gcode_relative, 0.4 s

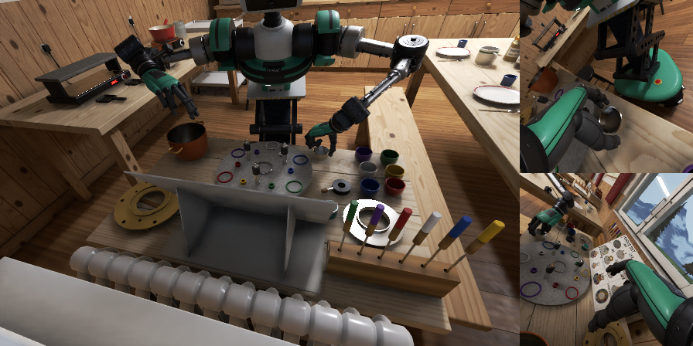R 545 -250 945, 14 21 -97, 55 79 25, 96, tips 15 -12 123, 23 106 124, 6 106 125, -10 40 67, -21 39 60. L 440 182 733, 0 1 -100, 64 77 0, 66, tips 15 -7 124, 24 -89 125, 7 -88 125, -10 -40 66, -21 -39 59. Base. Camera 1156 61 1261, -73 -12 -67, -9 99 -7

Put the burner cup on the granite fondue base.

T2 G91 G1 X0.2 Y0.1 Z-3.4 A0.0 B0.0 C0.0 S50.9
T2 M100 (thumb) -0.5 -1.1 0.1
T2 M100 (index) 0.1 6.4 0.0
T2 M100 (middle) -0.1 6.7 0.0
